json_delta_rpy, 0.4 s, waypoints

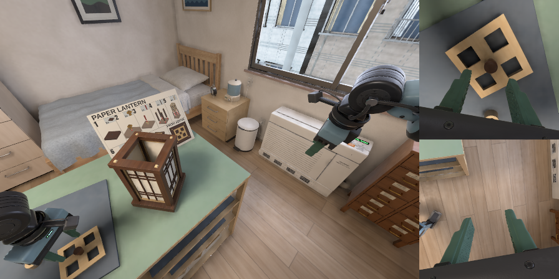R 477 -328 284, 25 -1 -97, 69 -70 19, 44. L 287 406 85, 0 0 -100, -100 8 0, 48. Base. Camera 147 -2 608, 75 -2 -66, -2 -100 0

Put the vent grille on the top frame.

{"right": {"position": {"x": -0.1, "y": 0.0, "z": 0.1}}, "left": {"position": {"x": -0.9, "y": -5.7, "z": -45.1}, "rotation": {"roll": 0.0, "pitch": 0.1, "yaw": -0.8}}, "base": {"forward": 0.0, "left": 0.1, "turn_left": 0.0}}
